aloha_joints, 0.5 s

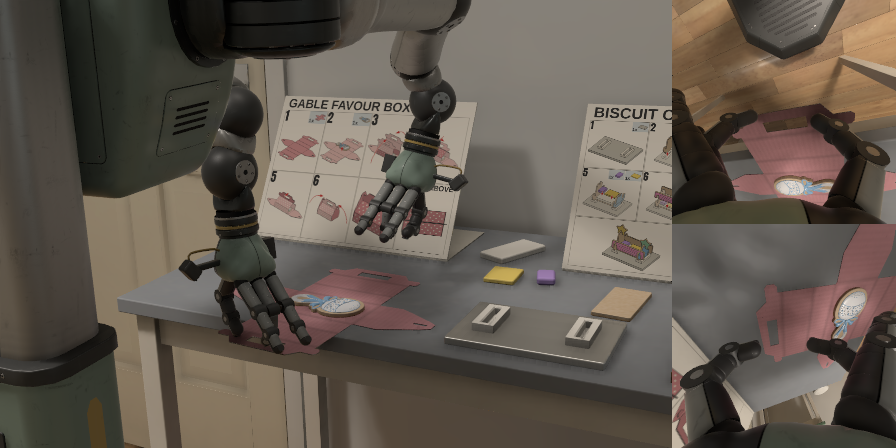R joints 91 9 -124 48 -69 41 -44, 611 -131 836, -26 18 -95, -96 6 28, 48, tips 0 -34 129, 23 99 132, 0 32 131, -23 98 133. L joints 85 2 -117 117 -62 -17 85, 283 -42 780, -4 -10 -99, 44 89 -11, 59, tips 0 39 136, 23 -103 129, 0 -37 138, -23 -100 132. Torso joints 728. Base. Camera -686 -665 1261, 86 43 -27, 44 -90 -4
[1.477, 0.036, -2.037, 2.043, -1.075, -0.292, 1.483, 0.46, 0.000, 0.039, 0.136, 0.023, -0.103, 0.129, 0.000, -0.037, 0.138, -0.023, -0.100, 0.132, 1.592, 0.161, -2.172, 0.838, -1.197, 0.719, -0.762, 0.38, 0.000, -0.034, 0.129, 0.023, 0.099, 0.132, 0.000, 0.032, 0.131, -0.023, 0.098, 0.133, 0.728, 0.000, 0.000, 0.000]

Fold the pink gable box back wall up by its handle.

[1.420, 0.032, -2.082, 1.969, -1.030, -0.327, 1.413, 0.47, 0.000, 0.039, 0.136, 0.023, -0.103, 0.129, 0.000, -0.037, 0.139, -0.023, -0.103, 0.128, 1.492, 0.053, -2.256, 0.630, -1.151, 0.809, -0.811, 0.38, 0.000, -0.034, 0.129, 0.023, 0.103, 0.129, 0.000, 0.032, 0.131, -0.023, 0.103, 0.129, 0.728, 0.000, 0.000, 0.000]
